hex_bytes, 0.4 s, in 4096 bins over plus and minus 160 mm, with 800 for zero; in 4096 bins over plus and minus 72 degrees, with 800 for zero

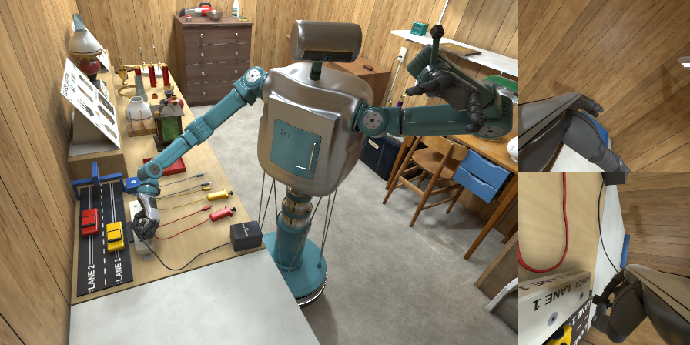R -346 800 693, -51 64 -57, 74 -1 -67, 2, tips 18 34 106, 19 57 108, 6 46 62. L 346 213 522, -71 7 -71, -71 -14 69, 96, tips 15 12 123, 21 -106 124, 4 -106 125. Base. Camera 871, 4 59 80, 100 -7 0

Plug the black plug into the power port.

800800800800800800FFF7F97FF80D800800800800800800800800800800800800000800800800800800800800800800800800800
